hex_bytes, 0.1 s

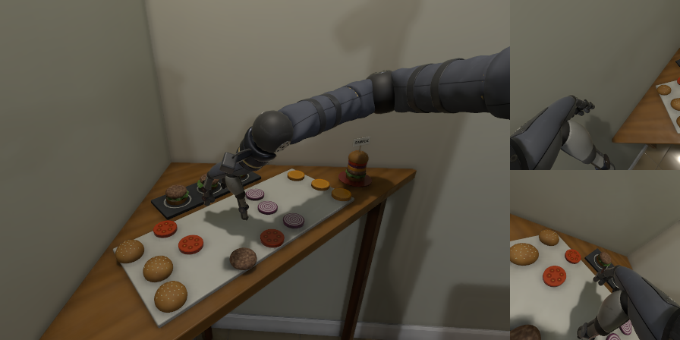R -69 375 533, -2 100 0, -82 -2 57, 85, tips 14 -4 125, 23 96 125, 6 97 126, -10 40 66, -22 39 59. L -251 118 158, 0 100 0, 91 0 -40, 96, tips 15 12 123, 21 -106 124, 4 -106 125, -13 -107 122, -28 -104 102. Camera 443, -1 47 88, 100 1 0

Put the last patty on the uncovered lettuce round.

8A370A80E7FF8038271C9800800800800800800800800800800800800800800800800800800800800800000800800800800800800800800800800800800800800800
